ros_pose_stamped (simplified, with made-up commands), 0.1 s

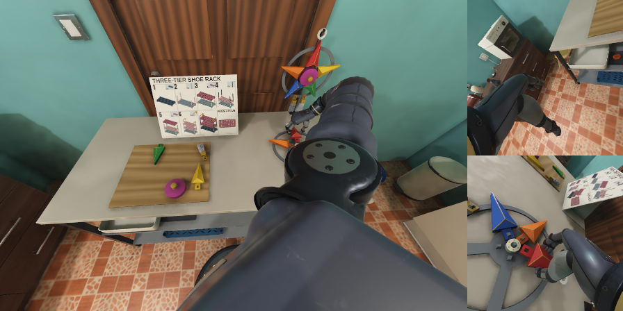R 245 -731 40, 0 0 -100, 74 67 0, 40, tips 15 18 124, 24 74 126, 6 70 125, -10 42 56, -22 42 51. L 334 382 189, 0 0 -100, -100 0 0, 96, tips 15 12 123, 21 -106 124, 4 -106 125, -13 -107 122, -28 -104 102. Base. Head -49 52. Camera 99 -57 626, 40 -46 -79, -76 -65 0
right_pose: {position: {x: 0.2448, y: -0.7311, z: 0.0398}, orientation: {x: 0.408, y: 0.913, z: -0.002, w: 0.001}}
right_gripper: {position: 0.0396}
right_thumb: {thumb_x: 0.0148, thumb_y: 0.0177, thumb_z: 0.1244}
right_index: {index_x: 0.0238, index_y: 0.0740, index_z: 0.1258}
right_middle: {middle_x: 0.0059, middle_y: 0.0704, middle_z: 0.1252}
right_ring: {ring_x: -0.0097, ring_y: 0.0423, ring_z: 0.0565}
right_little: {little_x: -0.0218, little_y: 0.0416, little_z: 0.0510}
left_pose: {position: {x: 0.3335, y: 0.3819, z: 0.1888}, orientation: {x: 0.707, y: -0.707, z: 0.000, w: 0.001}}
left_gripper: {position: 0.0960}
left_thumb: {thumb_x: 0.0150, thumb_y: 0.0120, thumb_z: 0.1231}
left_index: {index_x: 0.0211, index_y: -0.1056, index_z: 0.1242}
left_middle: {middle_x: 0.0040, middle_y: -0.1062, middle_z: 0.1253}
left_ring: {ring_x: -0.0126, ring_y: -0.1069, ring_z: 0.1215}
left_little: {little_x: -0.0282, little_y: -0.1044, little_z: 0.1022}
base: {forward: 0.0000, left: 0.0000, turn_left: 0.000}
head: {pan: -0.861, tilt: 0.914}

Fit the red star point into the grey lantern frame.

right_pose: {position: {x: 0.2449, y: -0.7310, z: 0.0376}, orientation: {x: 0.420, y: 0.908, z: 0.004, w: -0.002}}
right_gripper: {position: 0.0246}
right_thumb: {thumb_x: 0.0148, thumb_y: 0.0316, thumb_z: 0.1224}
right_index: {index_x: 0.0229, index_y: 0.0662, index_z: 0.1244}
right_middle: {middle_x: 0.0066, middle_y: 0.0654, middle_z: 0.1240}
right_ring: {ring_x: -0.0107, ring_y: 0.0433, ring_z: 0.0555}
right_little: {little_x: -0.0213, little_y: 0.0408, little_z: 0.0518}
left_pose: {position: {x: 0.3335, y: 0.3822, z: 0.1888}, orientation: {x: 0.707, y: -0.707, z: 0.000, w: 0.001}}
